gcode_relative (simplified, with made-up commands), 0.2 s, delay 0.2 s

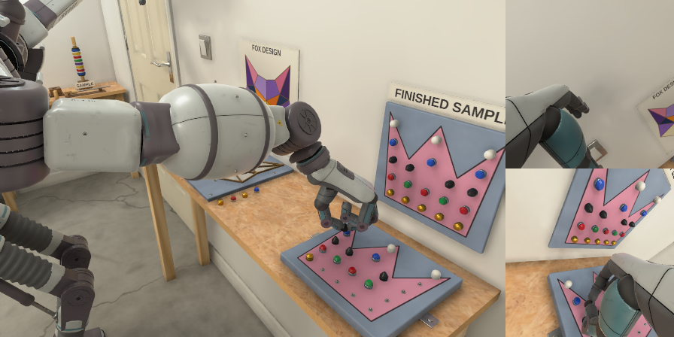R 680 -692 888, -1 0 -100, 74 -67 -1, 0, tips 23 43 134, 27 70 136, 9 56 80. L 561 94 1345, 36 3 -93, -93 1 -36, 119, tips 22 14 152, 30 -130 154, 6 -130 154. Base. Camera 249 -1147 1346, 39 80 -46, 89 -45 -3

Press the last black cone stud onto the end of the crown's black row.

T1 G91 G1 X-0.6 Y-45.8 Z0.0 A0.0 B-0.1 C0.8 S0.0
